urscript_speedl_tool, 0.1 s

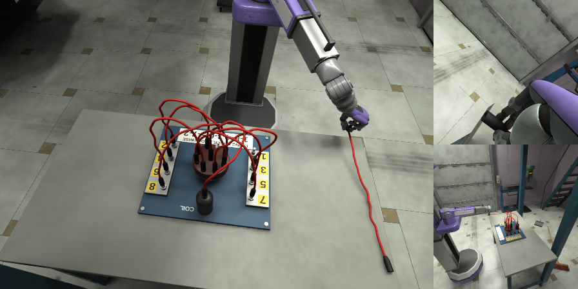R 533 763 624, 4 100 -6, 100 -5 -5, 9, tips 15 33 122, 24 58 122, 5 56 122, -8 29 64, -17 31 56. Base. Camera 823, 2 82 57, 100 -2 0

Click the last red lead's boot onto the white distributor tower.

speedl(in_tool([0.078, -0.223, -0.046, 0.09, -0.10, -0.33]), a=5)
rq_move(255)
set_thumb([0.000, 0.030, -0.028])
set_index([-0.008, -0.022, -0.010])
set_middle([0.004, -0.019, -0.017])
set_ring([0.000, 0.000, 0.000])
set_little([0.000, 0.000, 0.000])
set_base([0.000, 0.000, 0.00])
